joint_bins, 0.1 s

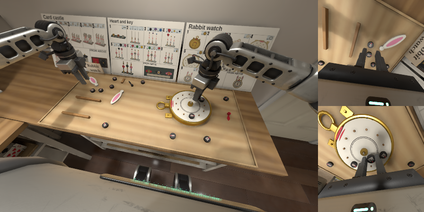R joints 77 29 -80 94 -100 95 7, 457 -101 85, -1 0 -100, 84 -54 -1, 24. L joints 78 67 -79 78 -95 89 108, 469 456 90, 0 0 -100, 99 14 0, 26. Torso joints 355. Base. Head 10 53. Camera 113 13 439, 59 10 -80, 17 -98 0

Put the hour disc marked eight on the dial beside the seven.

128 124 126 113 127 124 100 0 128 128 128 128 128 128 128 60 128 128 128 128 128 128
